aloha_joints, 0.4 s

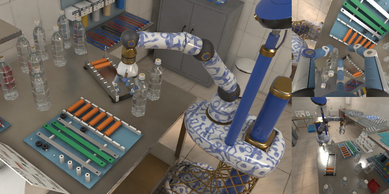R joints -54 32 -9 53 5 94 47, 401 407 336, 1 1 -100, 100 0 1, 45, tips 0 -30 146, 26 15 147, -26 15 147. Torso joints 577. Base. Camera -206 1242 1200, 39 -65 -66, -81 -58 9
[-0.951, 0.561, -0.153, 0.927, 0.083, 1.649, 0.826, 0.31, 0.000, -0.030, 0.146, 0.026, 0.015, 0.147, -0.026, 0.015, 0.147, 0.577, 0.000, 0.000, 0.000]

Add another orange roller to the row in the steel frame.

[-0.932, 0.581, -0.152, 0.981, 0.085, 1.576, 0.804, 0.31, 0.000, -0.030, 0.147, 0.027, 0.016, 0.147, -0.027, 0.015, 0.146, 0.577, 0.000, 0.000, 0.000]
